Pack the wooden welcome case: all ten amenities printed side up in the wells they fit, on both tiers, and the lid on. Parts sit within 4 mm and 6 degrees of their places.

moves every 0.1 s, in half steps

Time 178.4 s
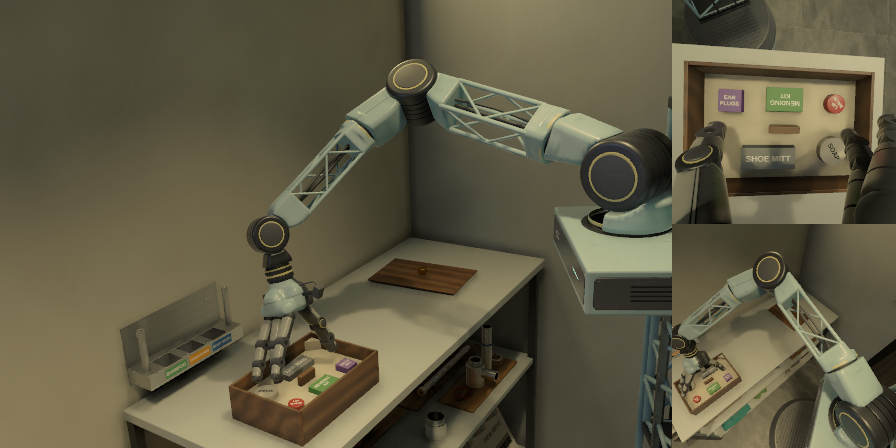C517 R473678589523594475439494421152t500409676i530622659m500590678r470619662e544549649

R503482503501502501500t500503500m500495500
R507468510500508500500t500508500m500492500
R519470534499524499500t500510500m500491500e539476529
R531482562499540499500t500510499m500490499e561474547
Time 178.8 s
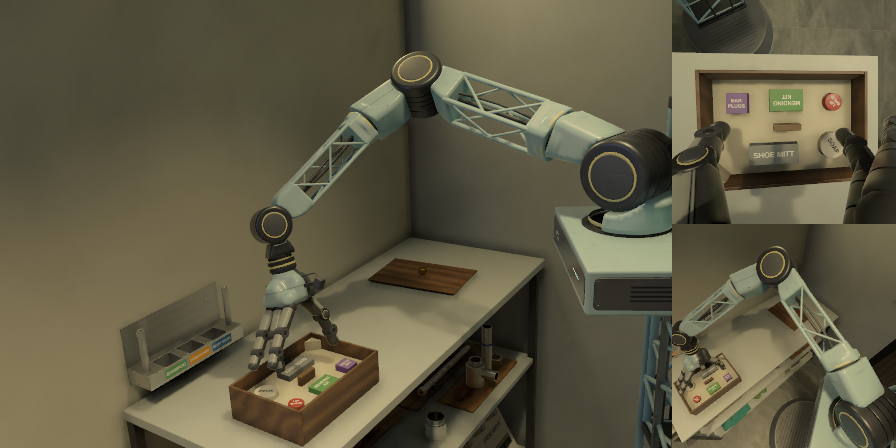C517 R474673592521594473433494426142t500416677i530625657m500581679r470625657e548545652

R541492580499552499500t500509499m500490499e575474556
R546496586497556497500t500507499m500490499
R546500586496558498500t500506500m500490500
R545500587496560498500t500506500m500490500
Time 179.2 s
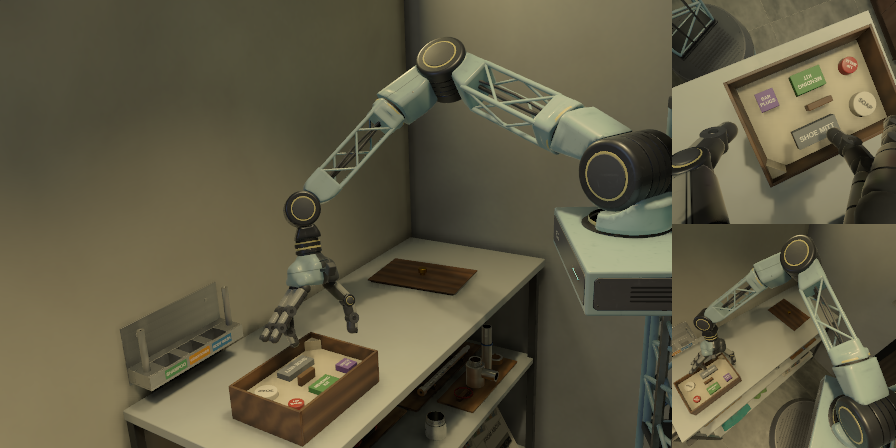C517 R483673609509594466409494459119t500425676i530625657m500568678r470625657e565538663

R547498587496558498500t500507500m500489500
R547500585497558500500t500508500m500489500e584474536
R546500586497558500500t500509500m500489500
R546500586497558500500t500509500m500489500
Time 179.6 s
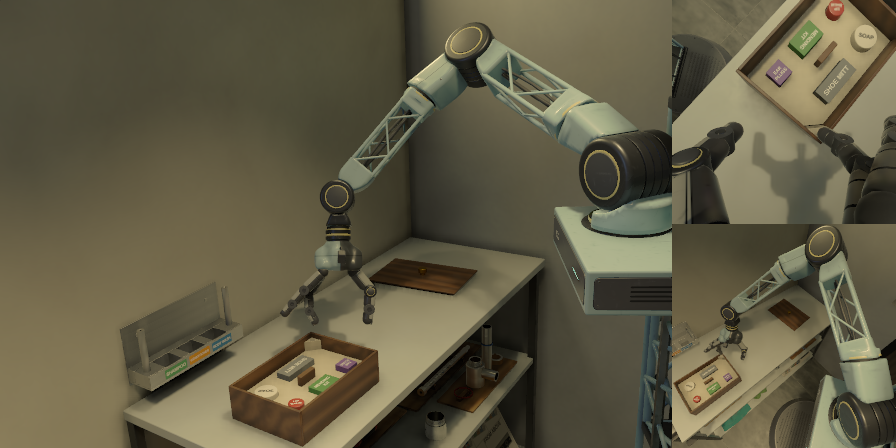C517 R493672628493593463400494503098t500434676i530625657m500555678r470625657e583532671

R546498586497558500500t500509500m500488500
R548500585497558500500t500509500m500488500
R546500586497558500500t500509500m500488500
R547500585497558500500t500509500m500488500e566476509
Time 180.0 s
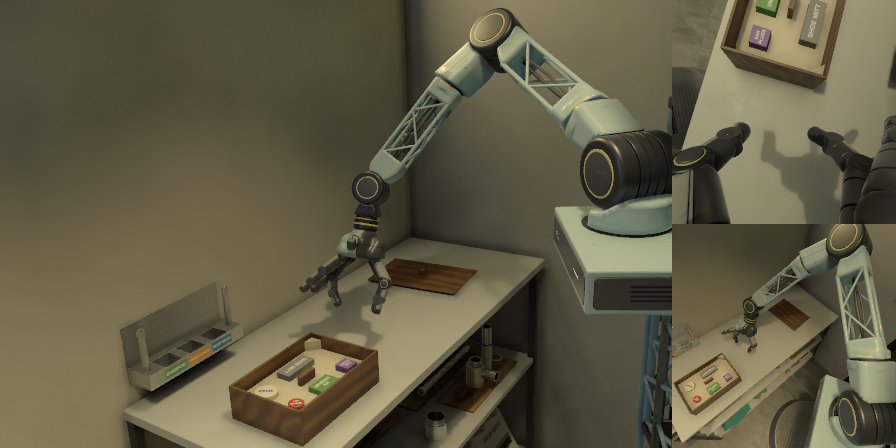C517 R503672647478592468411495546074t500443676i530625657m500541678r470625657e598525673

R548498585499558501500t500509500m500489500e562476504
R548500582497558503500t500510500m500495500e554474498
R546500583497558503500t500511500m500496500e544472494
R545500582499558501500t500512500e536472491
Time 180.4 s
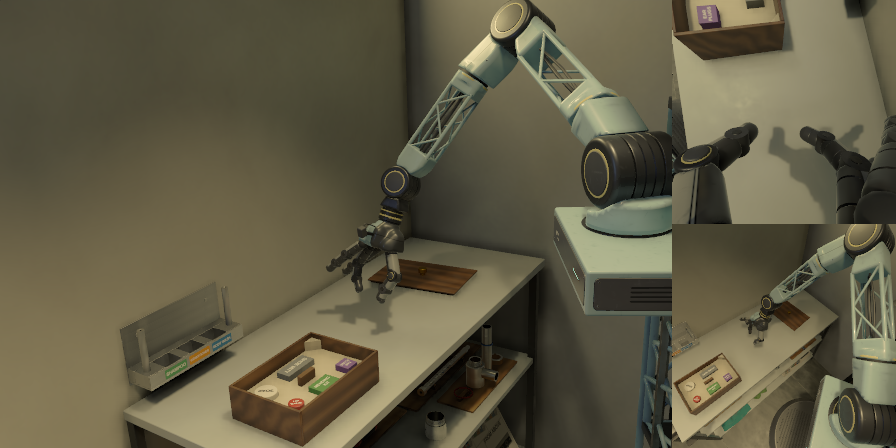C517 R513672666464591479440495580054t500454676i530625657m500532678r470625657e610520673

R546498583499558501500t500512500m500498500e529472489
R546498583500558503500t500501500
R545500582500558503500t500507498i500497503m500487497r500498501
R543500580500558503500t500502499i500500501m500499500r500500499
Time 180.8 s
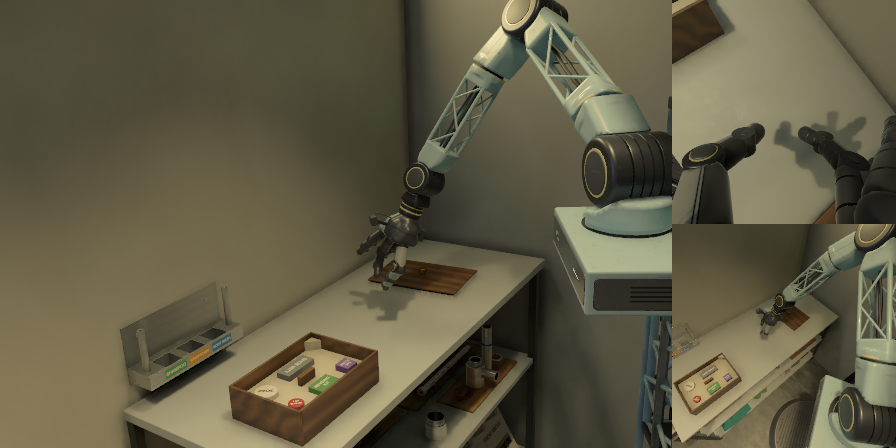C517 R523672684457590495480496598041t500462676i530625657m500527677r470624658e616514671

R545500582500558503500t500505500m500502501r500501499
R545498582501558501500t500501500m500504501
R543498580501558501500t500509498i500499501m500487496r500497503
R541500580501558501500t500501500i500501498m500502500r500500501
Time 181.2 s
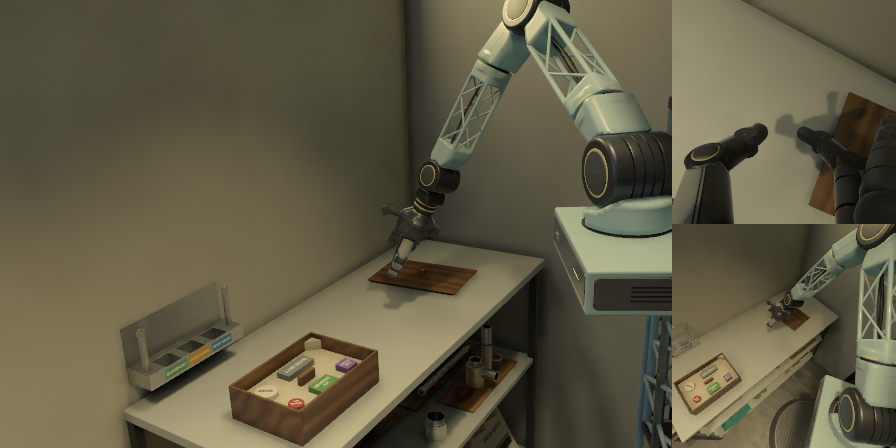C517 R532672702457589514524496597034t500467675i530623659m500525677r470624657e614510668

R543500583501558501500t500501500m500501500
R542500582503558503500t500499501i500503497m500508502
R541500580504560502500i500503497
R541502580503560500500i500503497m500503501r500501499
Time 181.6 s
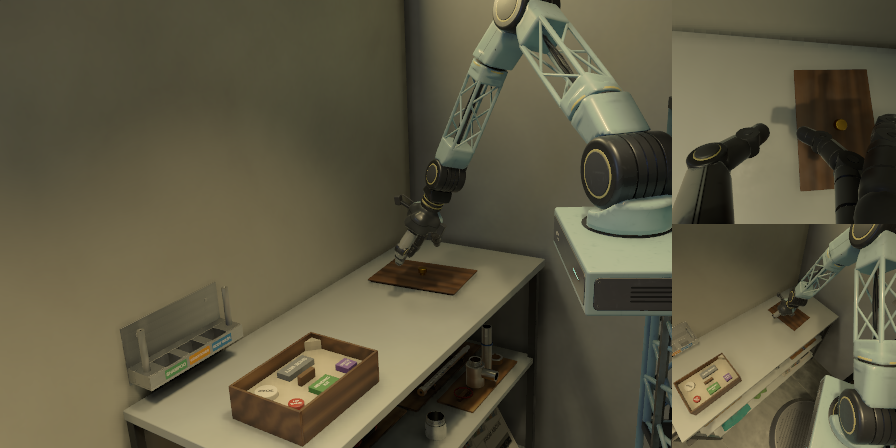C517 R542672721465588532564497577036t500468675i530621660m500528678r470624658e607508665

R539506582503558500500i500503497
R539512582503558500500i500503497
R536522576503556500500i500503497
R530532569504550499500r500502498
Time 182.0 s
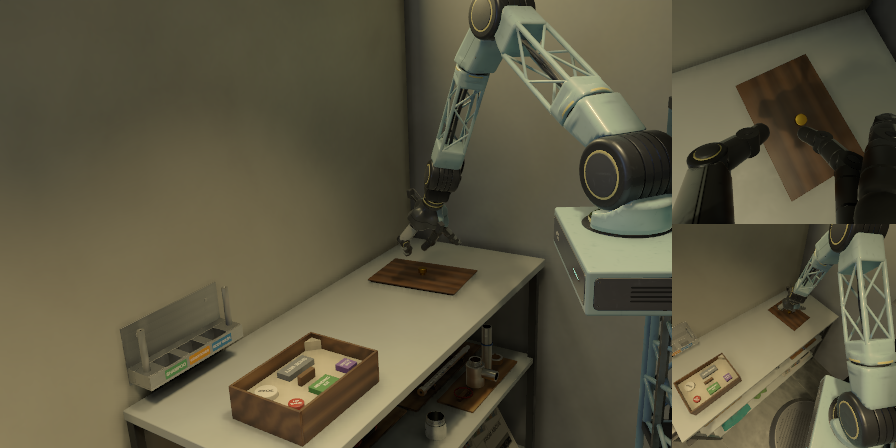C517 R551674739481587544590498543037t500468676i530618662m500529678r470623658e592511663

R523546553504540499500i500503497
R513552534503528497500i500503497
R507546516501516499500
R497530503501506499500
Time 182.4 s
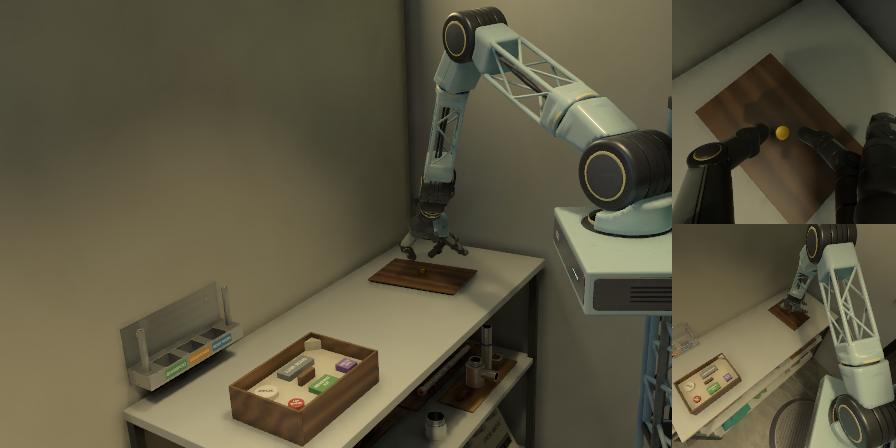C517 R555684748491587549598498522037t500468676i530616665m500529678r470623659e579521663

R500518497i500506495
R497510497i500506495
hold
Ri500505496
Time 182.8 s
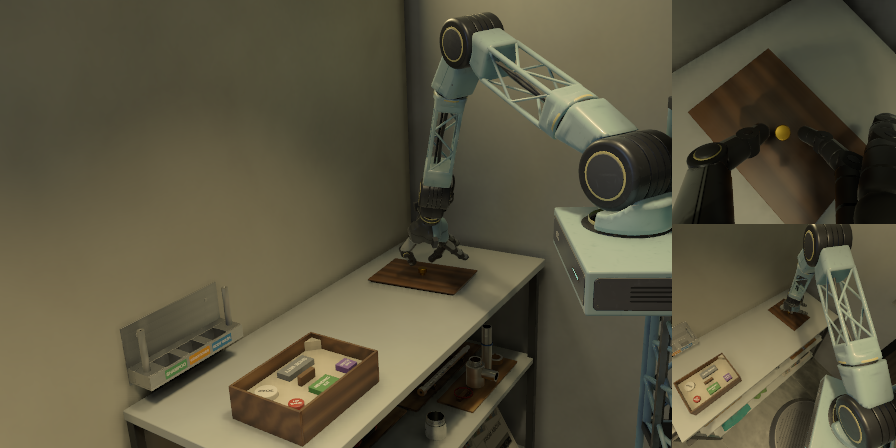C517 R555687748492587549598497521037t500468676i530618663m500529678r470623659e578524664

Ri500505496
Ri500505496
Ri500504496
R500500500
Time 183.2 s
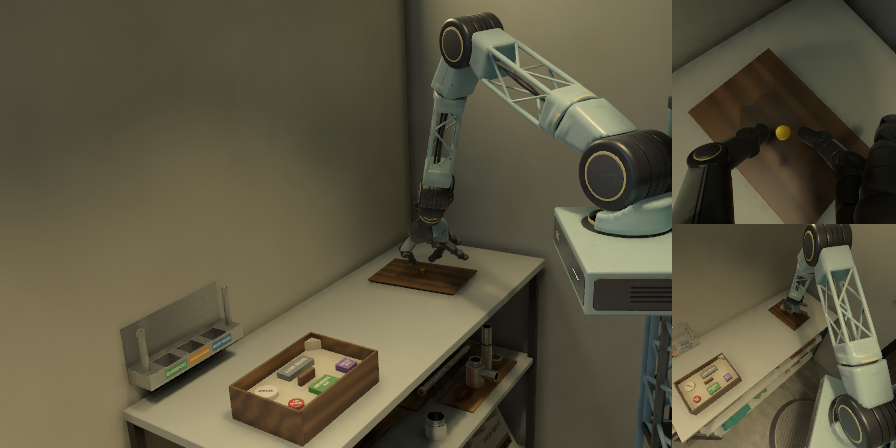C517 R555687747492587549598497522037t500468676i530622659m500529678r470623659e578524664

Ri500503497
Ri500505496
R500502500
R500512500i500502498
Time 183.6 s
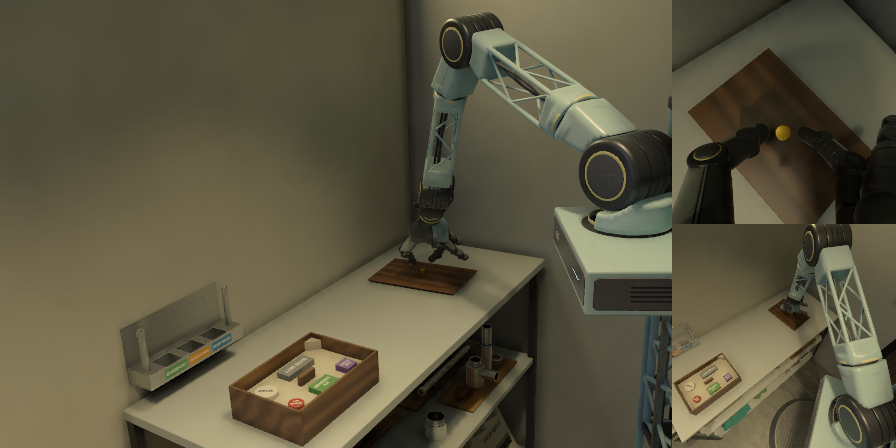C517 R555687748492587549598497522037t500468676i530624657m500529678r470623659e578524664

R503522500
R503528500e496522510
R503526500e494522508
R500522500e498520510
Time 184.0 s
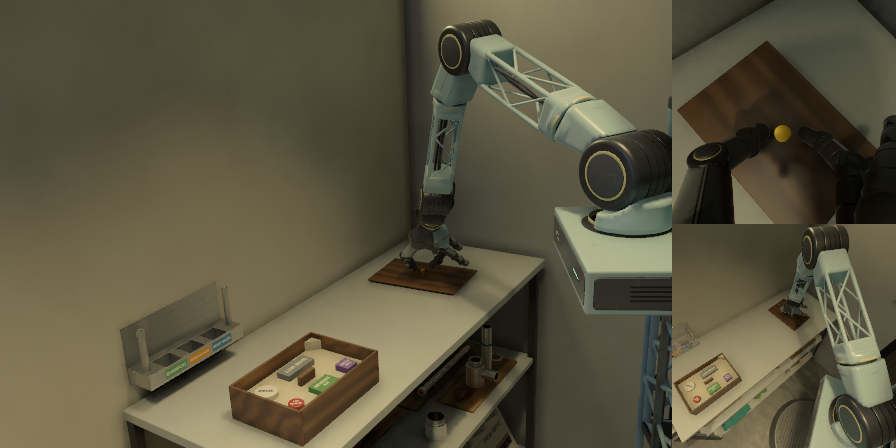C517 R555692748492587549598497522037t500468676i530625657m500529678r470623659e577528666

R500516500e501514507
R500510500e501508504
Re501502501
hold
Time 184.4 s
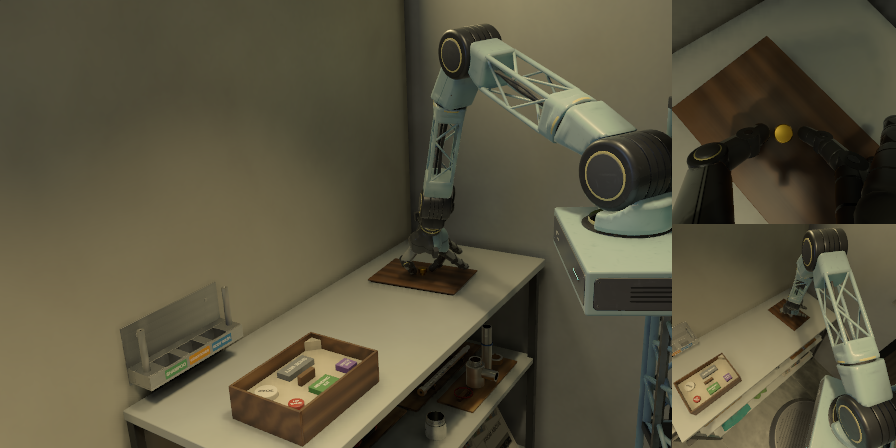C517 R555694748492587549598497522036t500469675i530624657m500529678r470623659e578530667

R503502500
Rt500499501
hold
Rt500501501m500498500r500502498
Rt500504500m500495500
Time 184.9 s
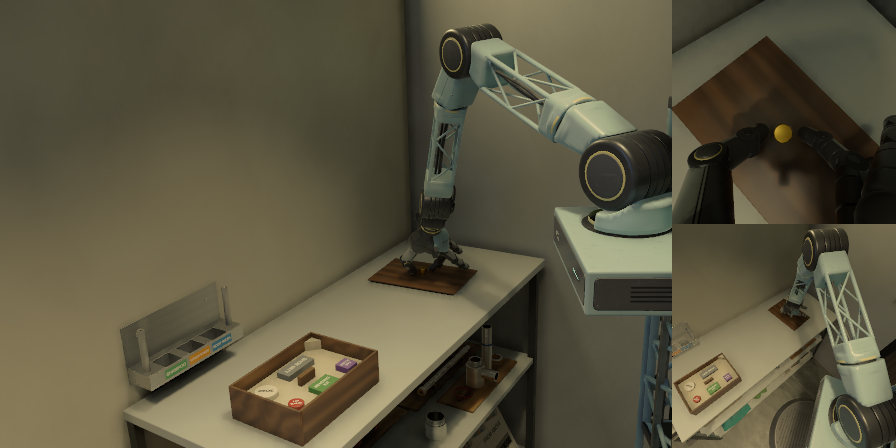C517 R555694748492587549598497522036t500469676i530624657m500529678r470623659e578530667

Rt500505500
Rt500505500m500495500
Rt500505500m500495500
Rt500505500m500495500
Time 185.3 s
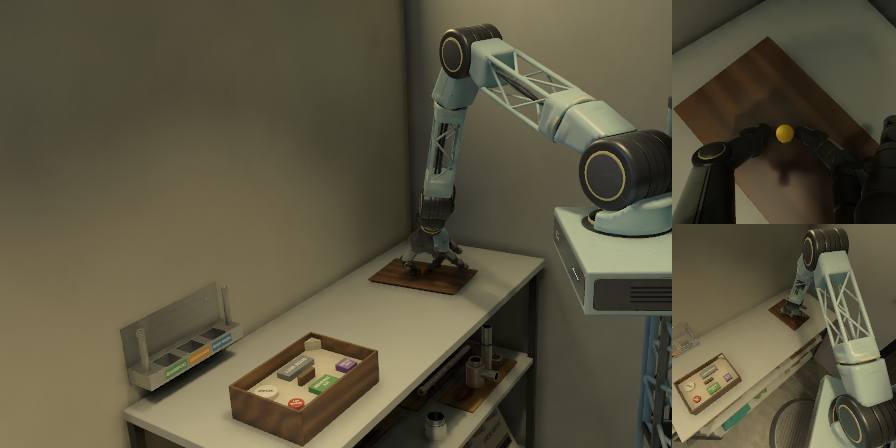C517 R555694748491587549598497522027t500473676i530624657m500523678r470622660e578530667

Rt500505500m500499500
Rt500505500
Rt500505500m500501500
Rt500506500
Rt500503500
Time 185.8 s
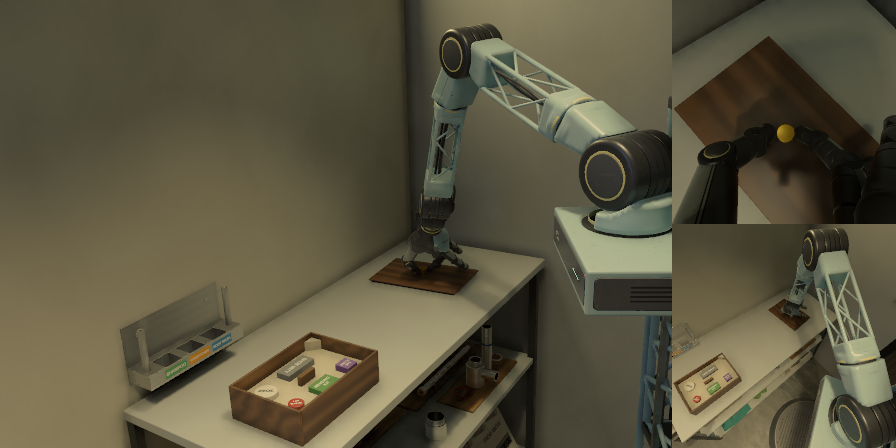C517 R555694748492587549598497522022t500479676i530624657m500524679r470622660e578530667

Rt500510496i500497503m500481493r500501499
Rt500520491i500493506m500464484r500498502
Rt500528485i500493506m500454474r500494505
Ri500492506m500455475r500492506
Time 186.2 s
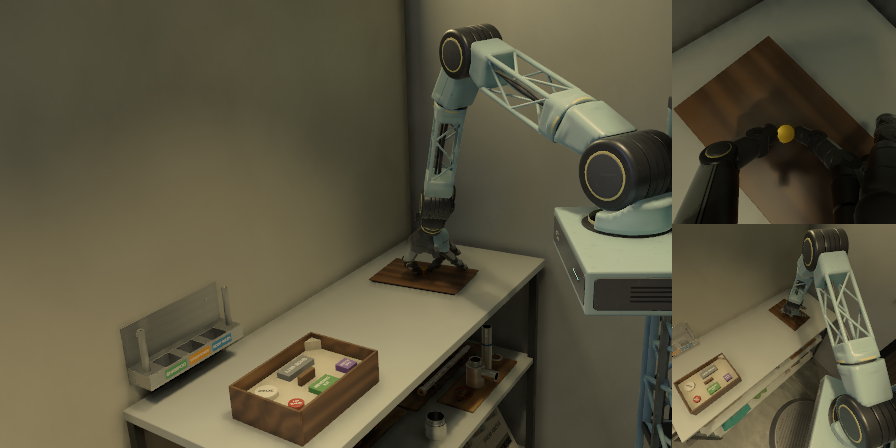C517 R555694748492587549598497522017t500481675i530618663m500522678r470617663e578530667

Rt500528486i500492506r500492506
Ri500492506r500494504
Ri500492505r500498501
Ri500492505
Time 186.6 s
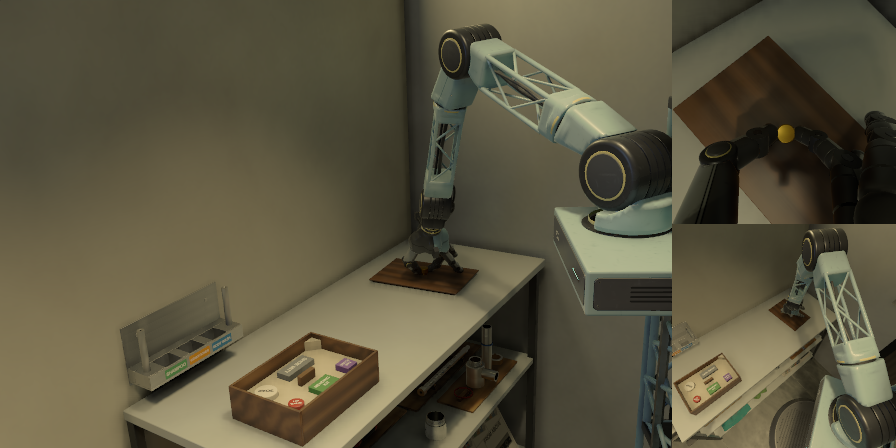C517 R556694748492587549598497522017t500481675i530608670m500522678r470606671e578530667

R500498500i500493504r500502499
R500482500i500493504
R499458499500498500500
R495432489500494500500i500495502
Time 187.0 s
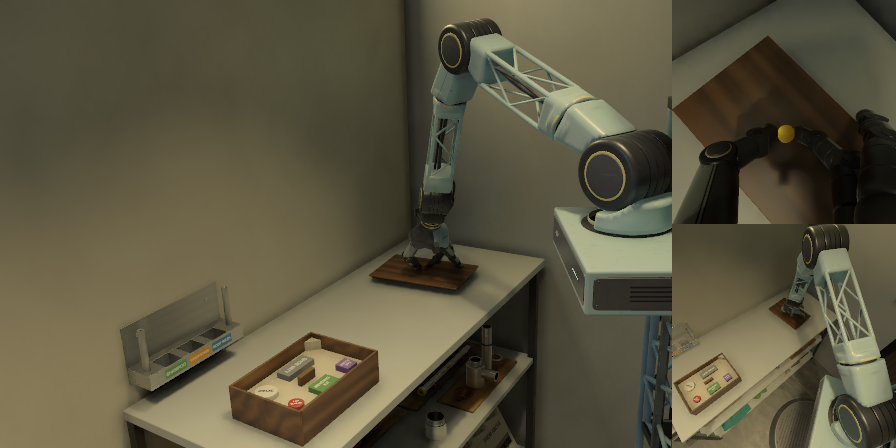C517 R555689747492587549597496523017t500481675i530601674m500522678r470607671e577527665

R489420474500492500500
R481426457500488500500i500496501
R475440441500484500500i500496502
R470456431500480500500
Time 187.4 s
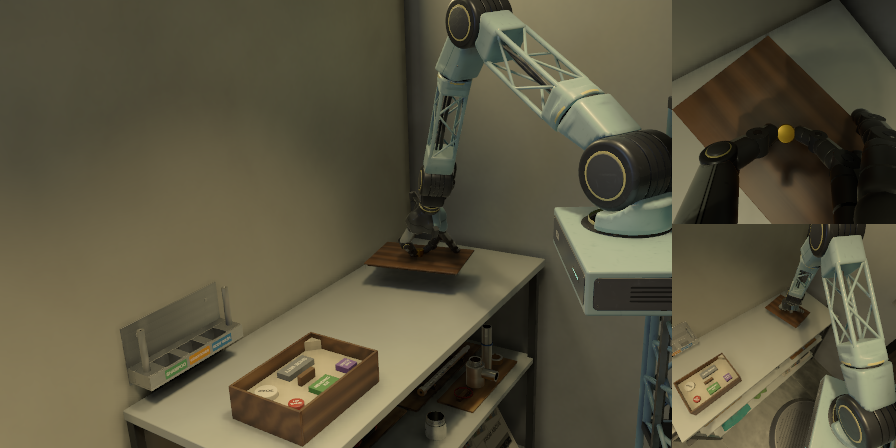C517 R551675737487587548594496533017t500481675i530596676m500522678r470607671e581512658

R466468424500480500500
R466480421500480500500
R467488419500478500500
R467494419499478501500
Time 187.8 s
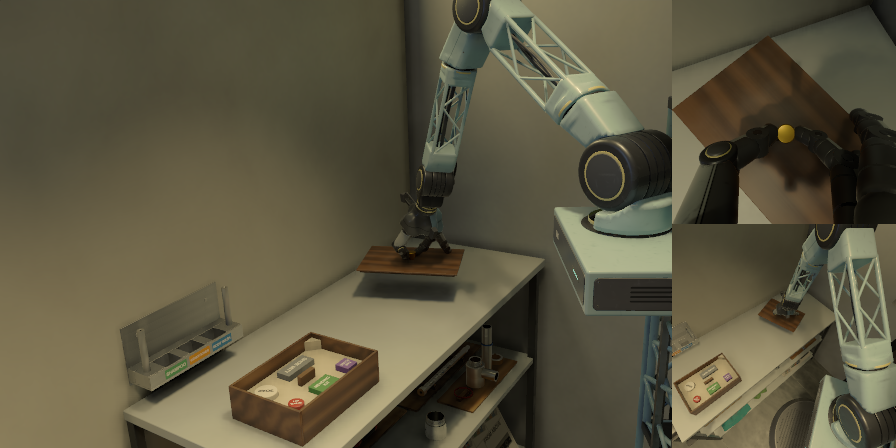C517 R544671720480587546588496547017t500481675i530594677m500522678r470607671e584505654

R465496420499478501500
R464498419500478500500
R465498417500478500500
R467496419499478501500
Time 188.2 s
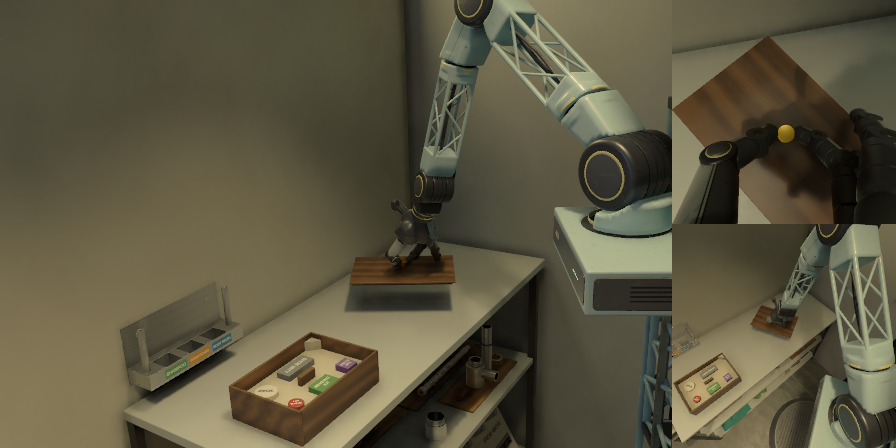C517 R536671702472586542579496561017t500481675i530594677m500522678r470607671e585502652

R465496420499478501500
R465496420500478500500
R464498419500478500500
R467498419497478500500
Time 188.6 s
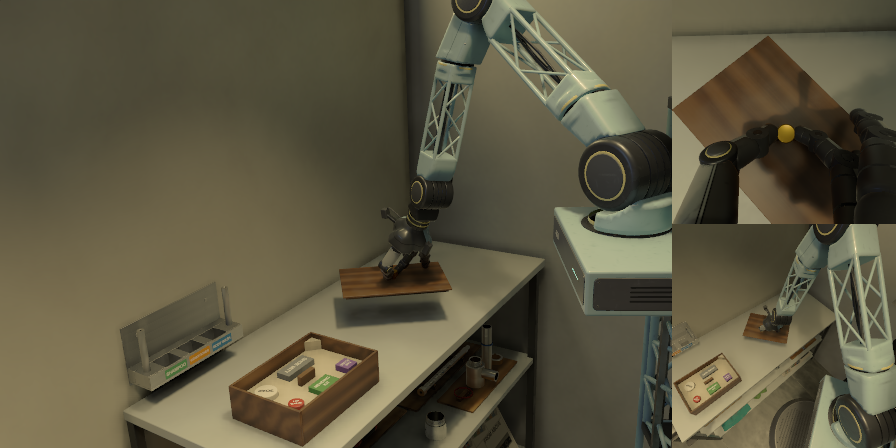C517 R528671685466587537568496573017t500481675i530594677m500522678r470607671e583500649

R468496420497478500500
R465496420500478500500
R465498417500478500500
R465496420500478500500
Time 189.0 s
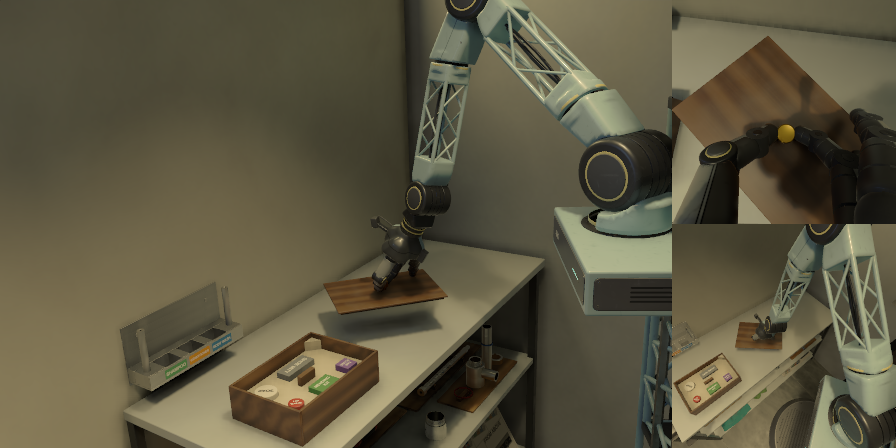C517 R520671667461587531555496583017t500481675i530594677m500522678r470607671e579499646

R467496421499478501500
R465496420499480501500
R469498424500480500500
R480496453500486500500
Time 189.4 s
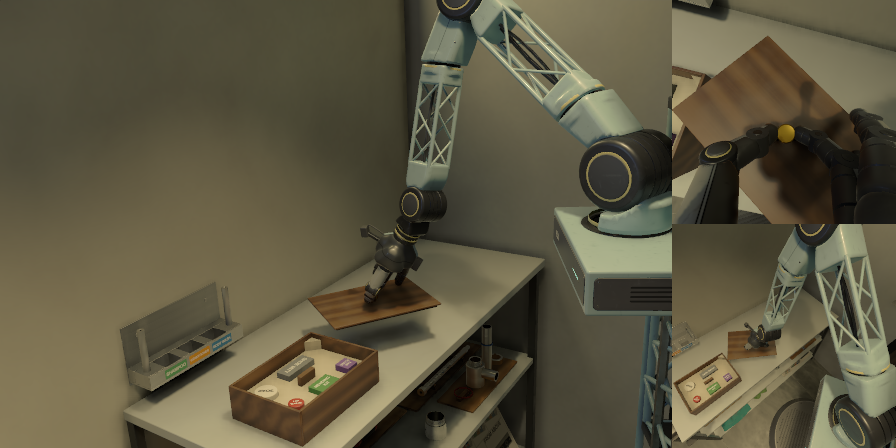C517 R513670651456587524542496591017t500481675i530594677m500522678r470607671e573499641

hold
R501498501
hold
R497498494
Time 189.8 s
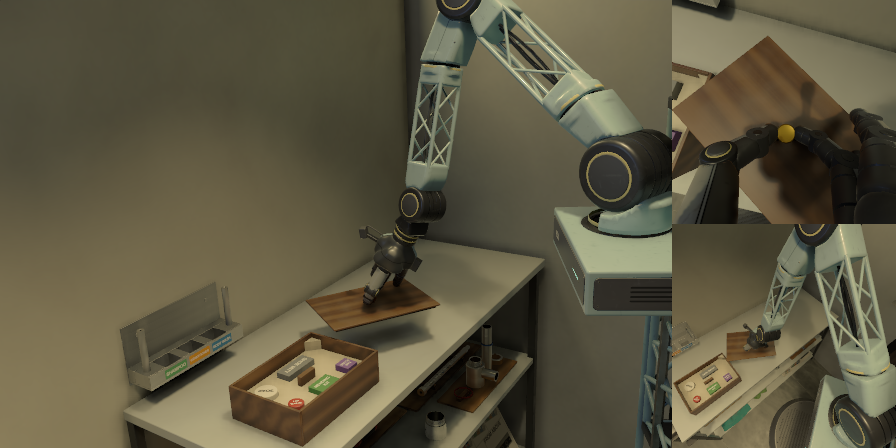C517 R513670650456587524542496591017t500481675i530594677m500522678r470607671e573499641

R487496466500492500500
R472496436500482500500
R465496420500478500500
R465496417500478500500
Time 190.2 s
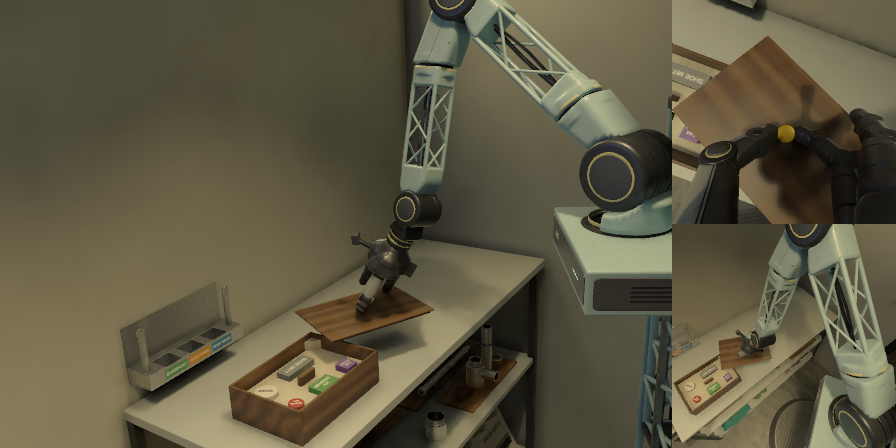C517 R507670636454587518530496595017t500481675i530594677m500522678r470607671e569498637

R465496420500478500500
R465496420500478500500
R465496420500478500500e465500464
R465496420499480501500e465500464
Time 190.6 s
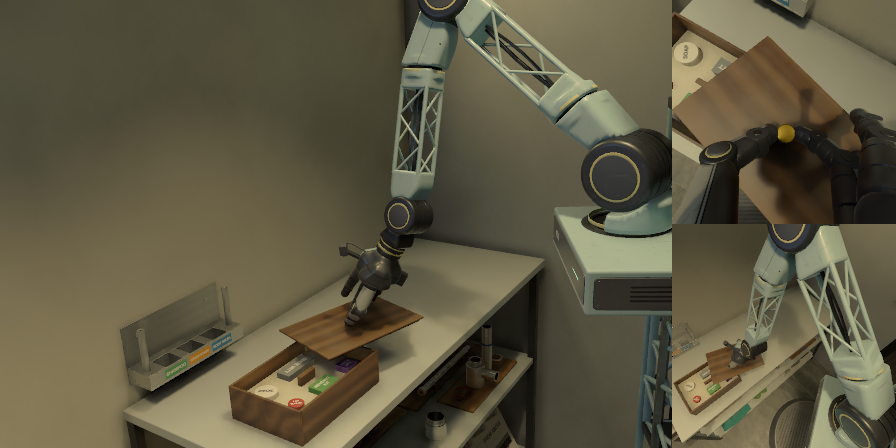C517 R499669619451587511514496599017t500481675i530594677m500522678r470607671e561498630

R465496420499480501500e470502465
R466496421500478500500
R466496421500478500500
R465496423500478500500
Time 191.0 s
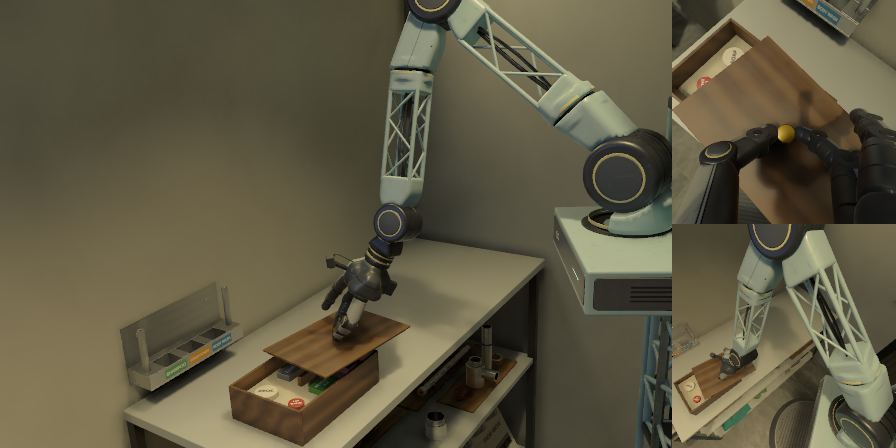C517 R491669601450587503498496600017t500481675i530594677m500522678r470607671e554499622

R469498427500480500500
R473498437499482501500
R483502459499490501500
R492508483500496500500
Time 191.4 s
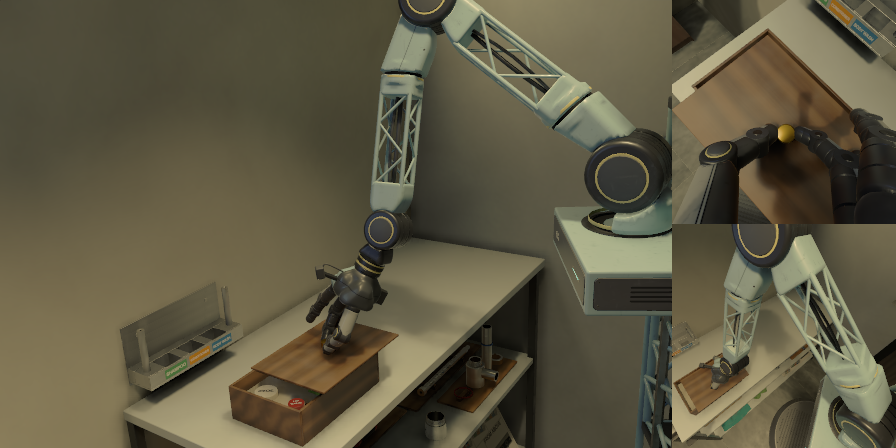C517 R486670590450587497488496599017t500481675i530594677m500522678r470607671e549500616

R497508494
hold
hold
hold
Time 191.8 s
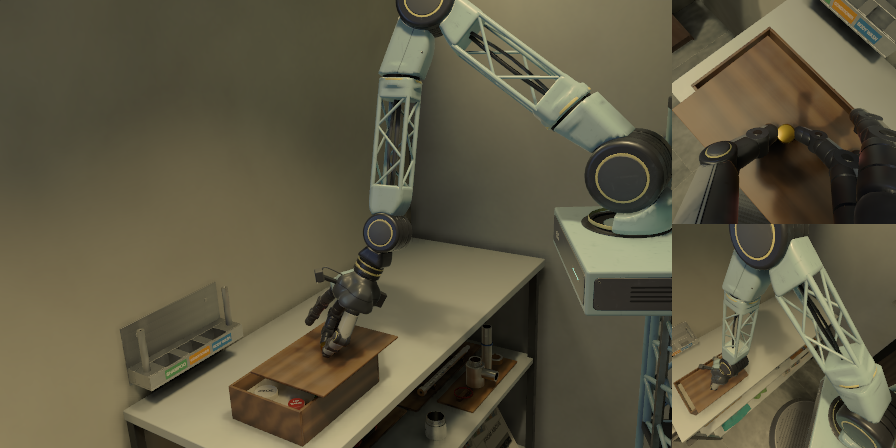C517 R486671590450587497487496599017t500481675i530594677m500522678r470607671e548501616

hold
hold
R501498499
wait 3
R490498498
R480498497
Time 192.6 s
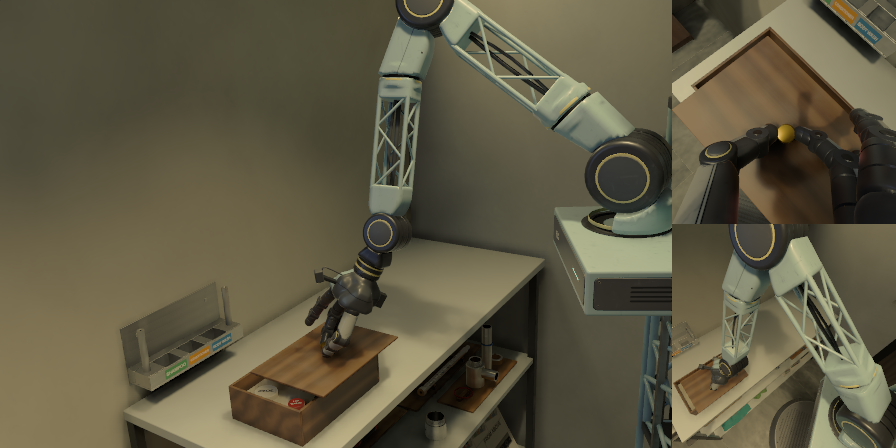C517 R485671589450587497487496599017t500481675i530594677m500522678r470607671e547501615

R473500495
R473500495
R473500495
R473502495
